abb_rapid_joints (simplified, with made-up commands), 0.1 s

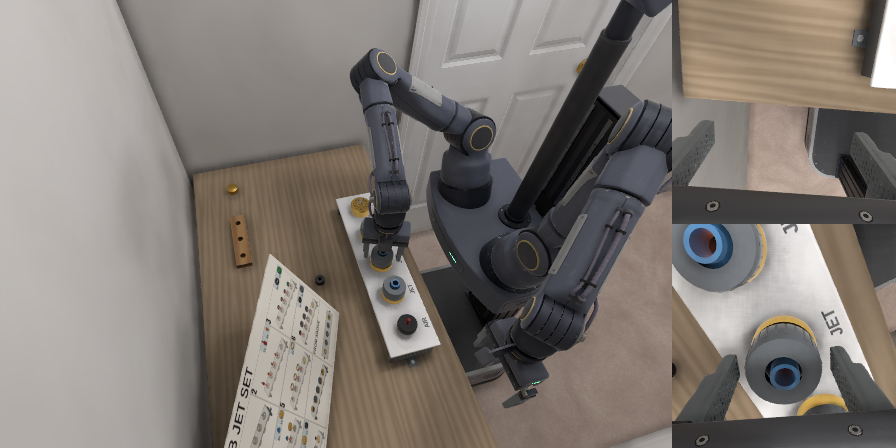R joints -4 55 49 103 -58 69 -167, 381 38 923, 0 0 -100, -93 37 0, 73. L joints 95 -15 51 120 1 52 -44, 282 402 1008, 9 0 -100, 0 -100 0, 110. Torso joints 515. Base. Camera 648 570 1812, -16 -59 -79, -97 25 0
T_ROB_R: MoveAbsJ [-3.9,54.9,48.7,102.8,-58.2,69.0,-166.7], v10, fine, tool0;
T_ROB_R: g_MoveTo 72.7;
T_ROB_L: MoveAbsJ [94.7,-15.2,51.3,119.9,0.9,52.1,-44.0], v10, fine, tool0;
T_ROB_L: g_MoveTo 109.5;
Set_torso [514.9];
Set_base [0.0,0.0,0.0];

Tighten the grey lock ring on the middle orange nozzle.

T_ROB_R: MoveAbsJ [-3.8,54.8,48.8,102.8,-58.1,69.1,-166.7], v10, fine, tool0;
T_ROB_R: g_MoveTo 32.7;
Set_base [0.1,0.0,0.0];
